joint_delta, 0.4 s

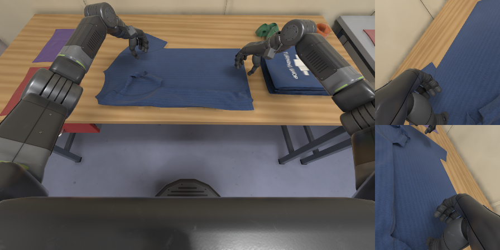R joints 61 41 -53 74 78 -63 -24, 594 -238 890, 0 0 -100, 71 71 0, 40, tips 15 19 124, 21 75 125, 4 74 125, -12 74 122, -28 76 109. L joints 69 19 -44 42 60 -61 -22, 696 210 890, -1 1 -100, -86 50 1, 40, tips 15 -19 124, 21 -74 125, 4 -74 125, -12 -75 122, -28 -76 109. Torso joints 303. Base. Head 0 60. Camera 76 -1 1374, 46 0 -89, 0 -100 0

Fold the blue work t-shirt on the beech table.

R510501502504501488506501t500500500i500500500m500500500r500500500l500500500 L515507476504519497510501t500500500i500500500m500500500r500500500l500500500 B500500500
